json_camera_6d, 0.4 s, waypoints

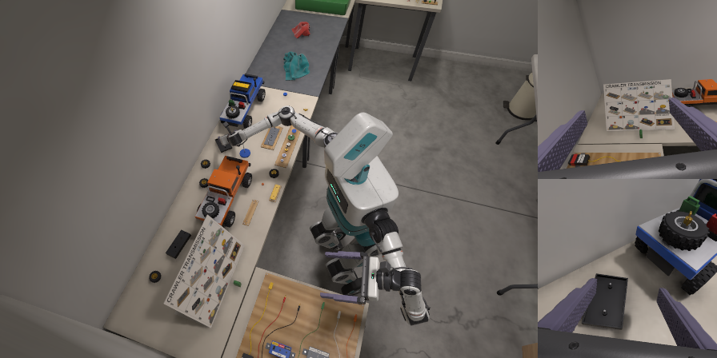R -248 -264 2030, -27 -21 94, 90 -39 18, 94. L 195 321 1131, -91 3 41, 20 -83 51, 128. Base. Camera 2441, -7 -55 -84
{"right": {"position": [-0.248, -0.264, 2.030], "rotation": [-0.328, -0.898, -0.292, 0.904, -0.388, 0.179], "gripper": 0.094}, "left": {"position": [0.195, 0.321, 1.131], "rotation": [-0.355, -0.552, -0.755, 0.203, -0.834, 0.514], "gripper": 0.128}, "base": [0.000, 0.000, 0.000]}

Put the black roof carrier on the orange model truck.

{"right": {"position": [-0.248, -0.264, 2.030], "rotation": [-0.328, -0.898, -0.292, 0.904, -0.388, 0.177], "gripper": 0.094}, "left": {"position": [0.195, 0.321, 1.131], "rotation": [-0.356, -0.551, -0.755, 0.204, -0.834, 0.513], "gripper": 0.128}, "base": [0.041, 0.000, -0.002]}
